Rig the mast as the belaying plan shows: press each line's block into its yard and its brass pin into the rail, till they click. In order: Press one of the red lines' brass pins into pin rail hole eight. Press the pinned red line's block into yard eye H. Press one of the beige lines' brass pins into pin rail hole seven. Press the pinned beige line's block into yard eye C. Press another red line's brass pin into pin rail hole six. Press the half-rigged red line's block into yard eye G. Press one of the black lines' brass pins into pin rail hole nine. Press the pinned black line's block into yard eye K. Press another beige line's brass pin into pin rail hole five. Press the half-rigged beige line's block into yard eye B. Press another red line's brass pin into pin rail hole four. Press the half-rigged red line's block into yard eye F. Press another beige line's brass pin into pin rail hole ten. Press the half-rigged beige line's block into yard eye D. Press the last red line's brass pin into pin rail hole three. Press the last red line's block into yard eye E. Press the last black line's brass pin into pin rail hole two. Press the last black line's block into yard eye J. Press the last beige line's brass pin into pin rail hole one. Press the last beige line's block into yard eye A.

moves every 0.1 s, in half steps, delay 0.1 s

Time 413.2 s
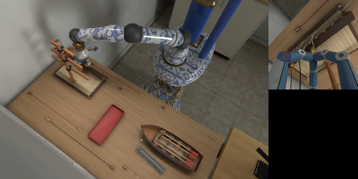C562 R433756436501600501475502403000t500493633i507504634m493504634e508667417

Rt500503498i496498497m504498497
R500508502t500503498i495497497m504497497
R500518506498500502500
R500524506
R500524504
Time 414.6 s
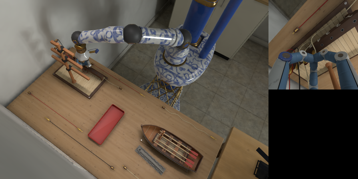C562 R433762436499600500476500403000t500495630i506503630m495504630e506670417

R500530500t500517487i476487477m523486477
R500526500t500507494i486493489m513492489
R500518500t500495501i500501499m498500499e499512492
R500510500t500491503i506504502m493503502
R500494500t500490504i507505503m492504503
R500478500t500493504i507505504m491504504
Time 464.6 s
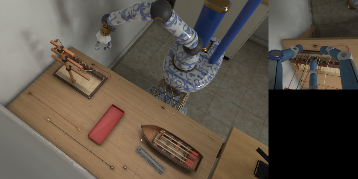C562 R459746460473596511534520408038t500467647i521512647m479512647e538641425

R493524486511478507500t500509500i498499500m501499500
R493522488511478507500t500508497i486492494m513493494
R493524488513478507500t500502500i499499500m501500500
R495524486513478507500t500505499i495497498m505497498
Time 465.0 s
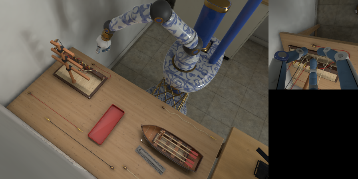C562 R457750457466593514547530417019t500478645i513508645m487508644e537641425

R495524486513478507500t500513495i487492492m513492493
R493524486513480507500t500499501i503501501m497501501
R493526486514478507500t500496502i508504503m492504503
R493524486514478507500m490506505e492506505
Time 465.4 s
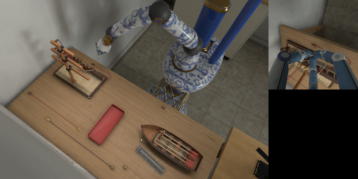C562 R455756455459590517558540429017t500480646i513507645m487507645e536642425

R495522486514480507500i505503502e492506507
R493522486514480507500e492510499
R493524486514480505500e489514487
R495524486514480505500
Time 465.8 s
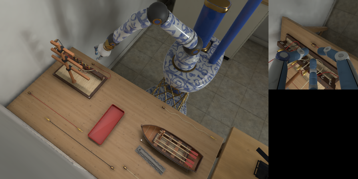C562 R454761452453586519566549443025t500479646i518510646m482510647e534645424

R495522488512482505500
R495518490512484505500
R498512494508490503500
R498508494506494502500
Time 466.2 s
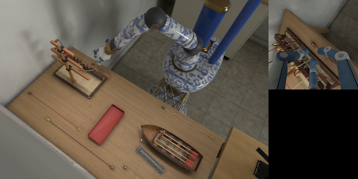C562 R453764450448583521570555455026t500479646i518510646m482510647e532647420

hold
hold
hold
hold
R500500500
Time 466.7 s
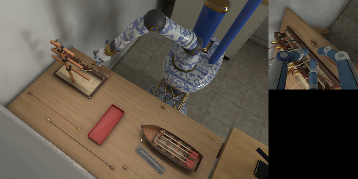C562 R453765449448582521570556457026t500479646i518510646m482510647e532648419

R496506502500498500500
R490516505500494500500
R481530509500488500500
R471544512500484502500
R465548514498484502500
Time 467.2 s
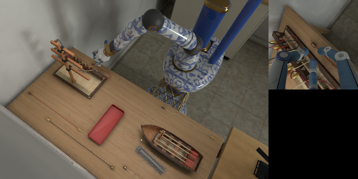C562 R450770451446582518573556461026t500479646i518510646m482510647e527653425

R467546512498488500500
R473536510500492500500
R480530505
R490520503
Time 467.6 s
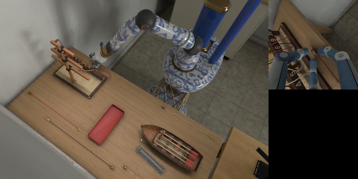C562 R443779453445582514576556467026t500479646i518510646m482510647e522660431

R496512500
R498508500i501502501
Ri502503502m499501500
Ri502505502m499502500
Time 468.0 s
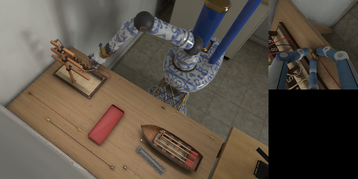C562 R442780453445582514576556467023t500479646i517507645m483509646e521662431

hold
Ri504506503m499503501
R500502498i504507503
R500500498i505507503m499503501
R500498498i505508503
R502500496
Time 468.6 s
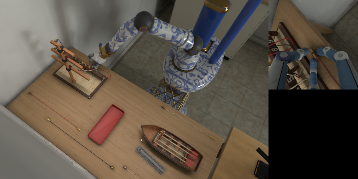C562 R442780453445582514576556467025t500479646i517508646m482511646e521661431

R504504496i504507503m499500500
R504510498i504507503m500499500
R504512500i504508503
Ri504509503
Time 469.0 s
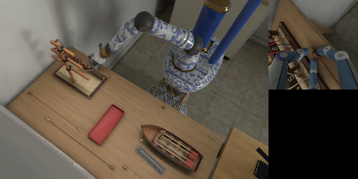C562 R442780452444582514575557467026t500479646i518508646m481511647e521662430

Ri504511503
Rm501501500
Ri505513503
Rt500504500i497503502m505499500
R500512498i496501501
R500512498t500504500m504499500
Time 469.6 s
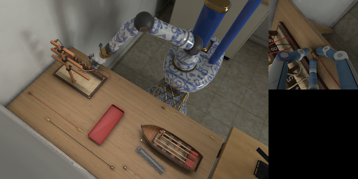C562 R442781452445582514575557467018t500482646i515505645m484507646e521662430

Rt500504500i496501501m504499500
Rt500504500i501504501m499503501
Rt500504500m499503501
Rt500504500
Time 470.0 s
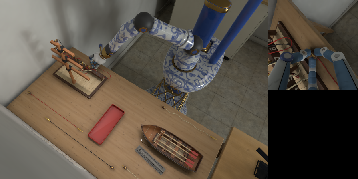C562 R442781452444582514575557467012t500487647i513504645m486506645e521662430

Rt500501499i498503500m502501500
Rt500506496i491499496m509497496
Rt500507496i489498496m511496496
R502504500t500507497i489498496m511497495
R502500500i488497495m512497494
R500494500t500505498i487497494m513496494
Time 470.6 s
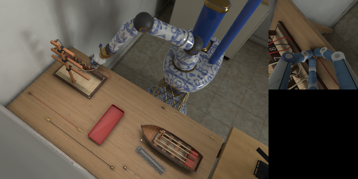C562 R442781452445582514575557467008t500490644i512503644m487504645e521662430

R500484500t500506497i486496493m514495493
R500472500t500506497i484496492m515494492
R502464500i483495490m517494490
R500464500t500504498i482495490m518494490
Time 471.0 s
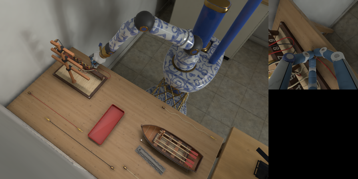C562 R442777452445582514576556467005t500494643i512503645m488504645e523658431

R500470500i481495489m519494489
R500480500
Rm519495489
Ri480495488
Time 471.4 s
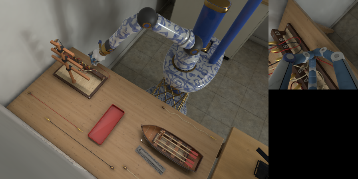C562 R442772452445582514576556467005t500494643i512503645m488504645e525655431

hold
Ri480496488
R500498500496502500500t500503499
R500496498492506501500i479496488m520496489
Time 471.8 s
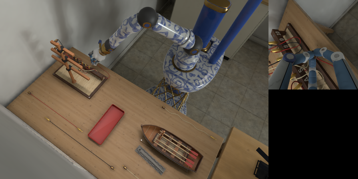C562 R442772452445582514576556466004t500494643i511503644m488504645e525655431

R500490498486514503500t500502499
R500486496478524503500
R498482496470534502500i480497489
R498478494464540502500i480498489
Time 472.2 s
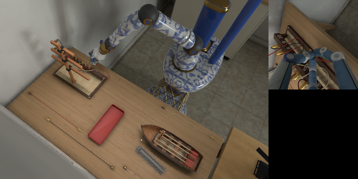C562 R442770451445583511569552450004t500494643i512503645m488505645e526654434

R497476492460542503500i479498488
R499476492460544501500t500501499
R500476494460544499500t500501500m520496489
R497476492460544499500
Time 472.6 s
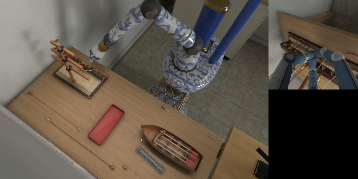C562 R442764450447585503544531416005t500494643i511503645m488505645e529650443

R498476494460544499500t500501500
R498476494460546497500
R497476492460546495500
R497476492462544495500t501500500
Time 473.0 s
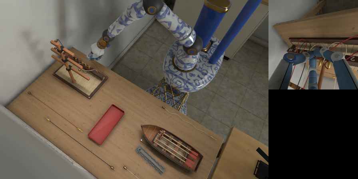C562 R442760448449586496513503401005t500494643i511503645m488505645e531648447

R498476494462544495500i478498488m520497488
R499476492461546493500t500499500
R499476492461546491500
R497476492463544490500m520496489
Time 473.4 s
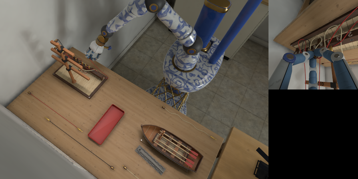C562 R441755446451586489479476405005t500493643i511503645m489506644e533647448

R498476494463546490500e503494488
R498476494463546488500i478499487
R497476492463546486500
R497476492463546486500
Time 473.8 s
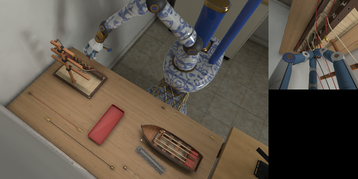C562 R441750445453587482447456427005t500493643i511503644m488506644e534645446

R497476492465546486500
R498476494465546484500
R497476492465544482500
R500476494465544482500m521496488
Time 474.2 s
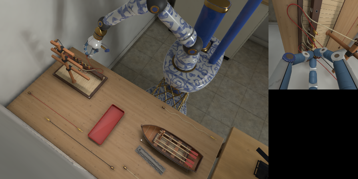C562 R441745443456586475423450462005t500493643i511503644m488506644e534645444

R500478494469542484500
R500480494471538484500
R498486494477530487500
R498490496485520491500
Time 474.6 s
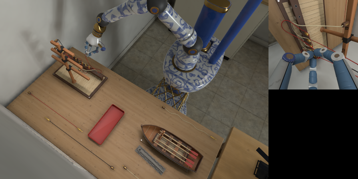C562 R440740441458585470411454495005t500493643i511503644m489506644e534644442

R500494500492510495500
hold
R500500500
hold
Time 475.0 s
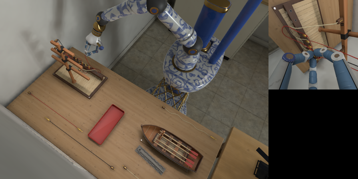C562 R440740441458585468410456501005t500493643i511503644m489506644e534645442

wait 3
R500496500498506498500
R500494498492512495500
R500490496485520489500
R500486496479528485500
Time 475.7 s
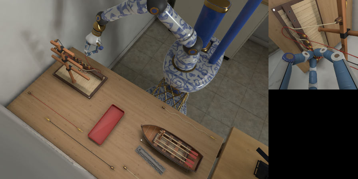C562 R440739441459585468409459508005t500493643i511503644m489506644e534645442

R498480494475536482500
R497478492470542478500
R497476492468544474500
R500476494468546474500
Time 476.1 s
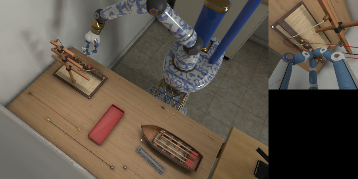C562 R440735440461584462411477539005t500493643i511503644m489506644e533645441

R498476494470544474500
R497476492470544472500
R497478492470544470500
R500478494470544470500
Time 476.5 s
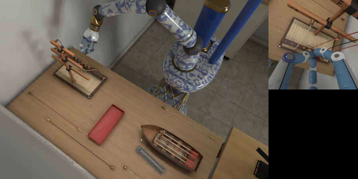C562 R440730438465583456427505569005t500493643i511503644m489506644e532646440

R500476494470544470500
R497476492472542470500
R497478492472542468500
R498478494472542468500
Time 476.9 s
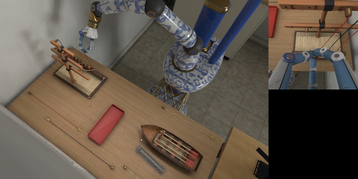C562 R439725436468580450457535583005t500493643i511503644m489506644e531647440

R498476494474540466500
R499476492474540466500
R499476492474542464500
R499476492476540464500
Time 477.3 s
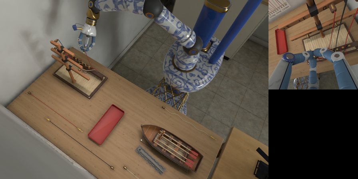C562 R439720434471578444494557582005t500493643i511503644m489506644e530649441

R497478492476538464500
R495482490478538465500
R493486486482532469500
R489490479484524475500
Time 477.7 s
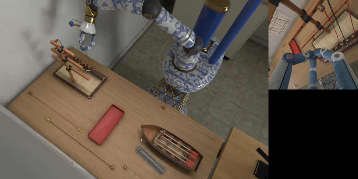C562 R439716433474575439532566568005t500493643i511503644m489506644e528651441

R482500471489516485500
R478508465493508492500
R478510465
R480510469
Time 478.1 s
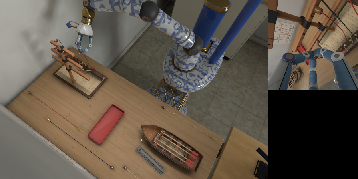C562 R435716426476573436545566559005t500493643i511503644m489506644e525656439

R487506479
R491504487
R495502492
hold
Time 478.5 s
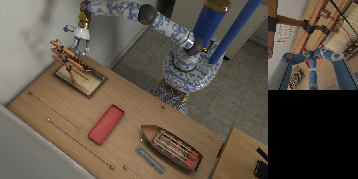C562 R432717422476573436545566560005t500493643i511503644m489506644e524658438

hold
hold
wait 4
R495500492504504504500
R493498486509508509500
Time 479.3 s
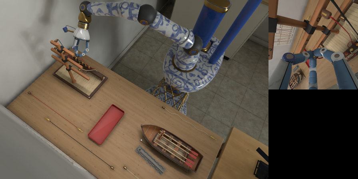C562 R432717422476573437545566559005t500493643i511503644m489506644e524657437

R493498480511508513500
R495498482511508513500
R493500488
R495498490
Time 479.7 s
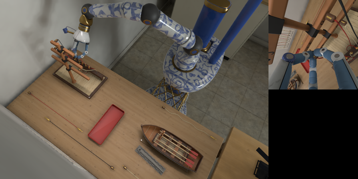C562 R430717418466575443543566562005t500493643i511503644m489506644e528651432

R496500494
R496500494500500498500
R496500496493500488500
R496502498485500479500
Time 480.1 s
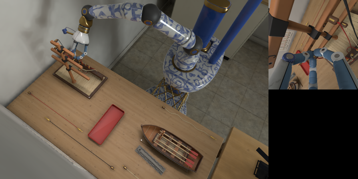C562 R429717417467575443544566561005t500493643i512503644m489506644e526653433

R494502500480500473500
R496504498482500475500
R498504496494500496500
R502502494505500520500
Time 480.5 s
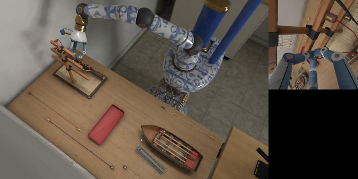C562 R428718417479573435555564554006t500493643i512503644m489507644e521662437

R505498492516500529500m520494488
R504498494520500523500t500508496i483494491m515491491
R498496496508500503500
R494498498493500484500t500507496
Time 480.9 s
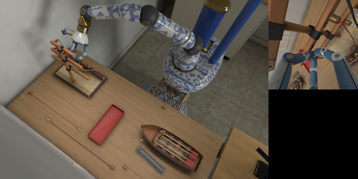C562 R429717416467575442545566560005t500495643i512503644m489506644e526654433

R494506502478502477500t500504497i482495490m516492490
R496508502475502482500
R498504498488502499500m517493491
R500502494505500516500t500504498m517494491
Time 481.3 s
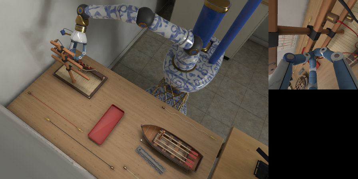C562 R428718416476570433554567551004t500495642i512503645m489505644e522661438

R501500492509500517500
Rt500503499m517494491
hold
Rm517495491
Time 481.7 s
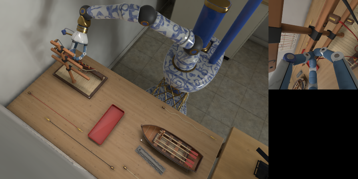C562 R428718416470570435548570553004t500496642i512503645m489506644e524657436

Ri481495489
hold
Rm518495491
Rt500502499
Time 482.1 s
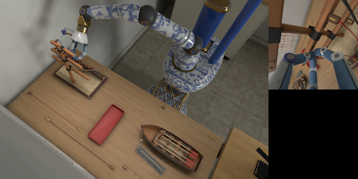C562 R428718416470570436548570553004t500496642i512503645m489506644e524657436

Ri480496489m518495490
hold
R500502496502500502500t500504498i477494486m521493488
R499502492509500511500t500507496i474492483m524491485e511482479
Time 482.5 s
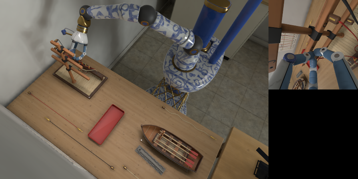C562 R428718416470570436548570554004t500496642i512503645m489506644e524656436

R499502492513500517500i473492482m525491484
R497502492502500504500
R494502494491500487500
R494502498495498482500i473492481
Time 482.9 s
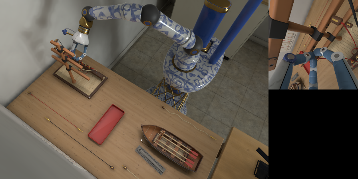C562 R428717416467571438545570556003t500497642i512503645m490507644e525656434

R500500498505498488500m525491483
R502500500508498493500i472493481
R502502502t500504497i478494486m519492488
R502502502502500498500t500501499i492498496m507498496
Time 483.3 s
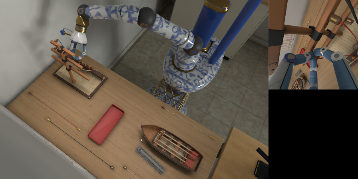C562 R428717416473574439550565557003t500497642i512503645m490507644e523659434

Rt500499500i501500500m500501500
Ri501501500m499502500
Rt500498500i501501500
Rt500497500i501502499m499502499
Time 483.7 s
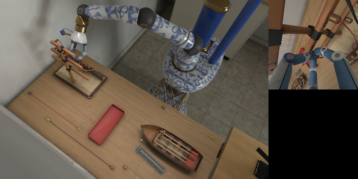C562 R428718416474575439550565557007t500495642i514503645m487507645e523659434

Rt500496501i502502500m498502500
Rt500497500i502502500m497502500
Rt500498500m498501500
Rt500494502i501503501m499500501
R500500502t500492504i500504502m499500502
R504500506t500492504m499500502
